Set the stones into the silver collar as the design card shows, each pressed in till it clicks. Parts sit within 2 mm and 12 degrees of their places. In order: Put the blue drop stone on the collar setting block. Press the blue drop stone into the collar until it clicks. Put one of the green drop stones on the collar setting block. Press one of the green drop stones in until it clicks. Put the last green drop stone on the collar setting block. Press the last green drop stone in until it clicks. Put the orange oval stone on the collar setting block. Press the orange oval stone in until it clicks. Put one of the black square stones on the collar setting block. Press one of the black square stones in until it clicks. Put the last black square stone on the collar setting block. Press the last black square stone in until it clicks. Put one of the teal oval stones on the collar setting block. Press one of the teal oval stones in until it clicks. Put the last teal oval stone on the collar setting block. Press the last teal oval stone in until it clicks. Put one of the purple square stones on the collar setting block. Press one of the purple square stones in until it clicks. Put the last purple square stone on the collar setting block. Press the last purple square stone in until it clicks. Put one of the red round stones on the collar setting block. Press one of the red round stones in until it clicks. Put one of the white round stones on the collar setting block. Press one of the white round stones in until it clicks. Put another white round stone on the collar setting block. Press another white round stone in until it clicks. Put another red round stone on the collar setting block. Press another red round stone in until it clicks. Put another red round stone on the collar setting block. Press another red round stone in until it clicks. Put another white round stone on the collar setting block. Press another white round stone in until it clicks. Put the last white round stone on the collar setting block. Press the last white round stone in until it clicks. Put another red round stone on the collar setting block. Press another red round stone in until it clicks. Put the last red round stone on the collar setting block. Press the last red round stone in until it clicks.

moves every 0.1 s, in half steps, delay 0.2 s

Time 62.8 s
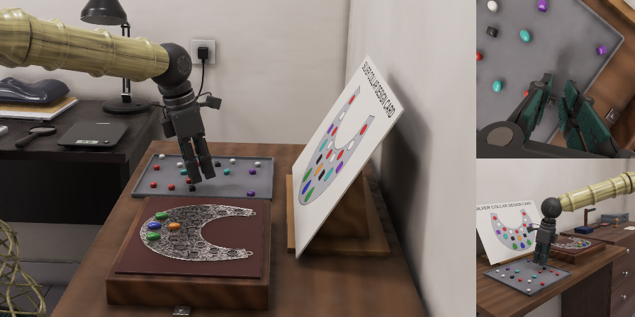C521 R483623561525597507526500403021e383537479

hold
hold
R497504500
R497510500
R497512500
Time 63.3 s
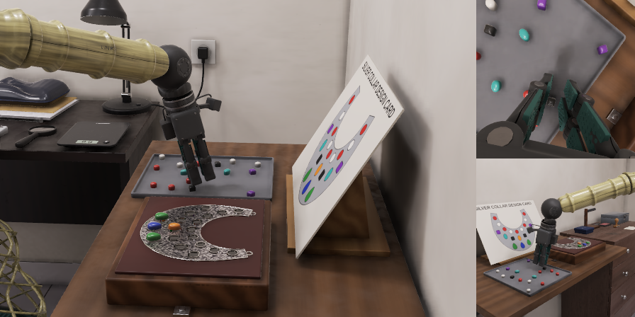C521 R483623561525597507526500403021e383537479

R499514502
R500510500
R500508500
R500504500
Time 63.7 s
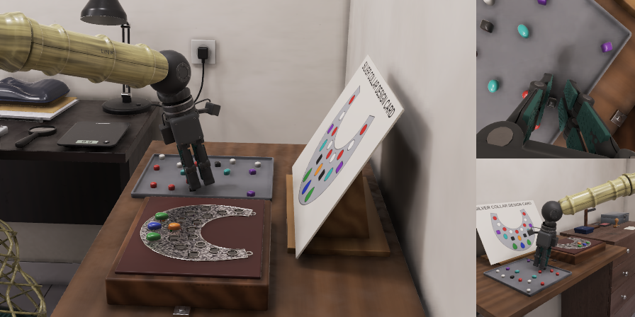C521 R483626561525597507526500403021e384538479

hold
R502500501500500500487
hold
R499500502
